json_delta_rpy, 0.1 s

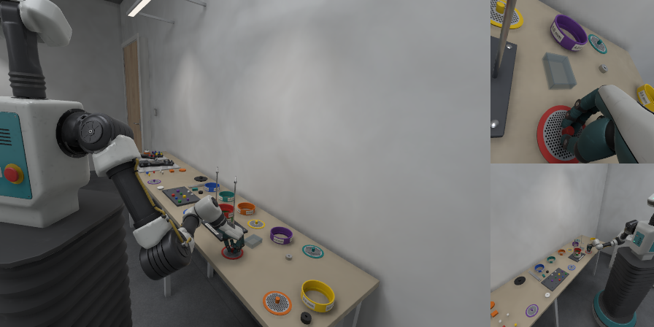R 299 -481 18, 0 0 -100, 26 -97 0, 6, tips 15 36 124, 24 56 126, 6 56 125, -10 40 64, -21 39 58. Base. Camera -530 -608 609, 96 11 -26, 14 -99 7

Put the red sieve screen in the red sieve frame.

{"arm": {"grip": 0.00, "middle": {"middle_x": 0.1, "middle_y": -1.3, "middle_z": -1.0}, "ring": {"ring_x": 0.0, "ring_y": 0.0, "ring_z": -1.6}}}
